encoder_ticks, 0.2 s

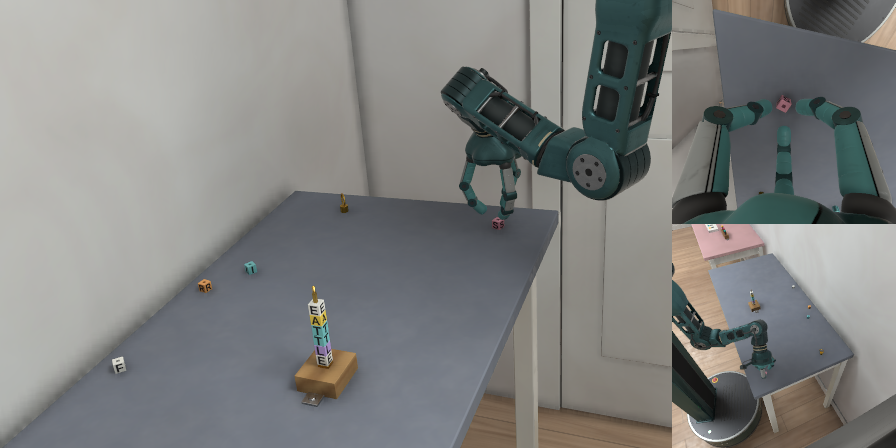R joints 8 1 111 -41 -103 -108, 370 -112 44, 0 0 -100, 5 100 0, 34, tips 0 -25 152, 22 13 152, -22 13 152. Torso joints 717. Camera -310 957 644, 64 -63 -43, -73 -67 -12
2140,2057,3308,1581,874,818,34,0,-25,152,22,13,152,-22,13,152,717

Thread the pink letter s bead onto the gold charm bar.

2139,2050,3282,1585,897,843,25,0,-21,152,18,11,152,-18,11,152,717
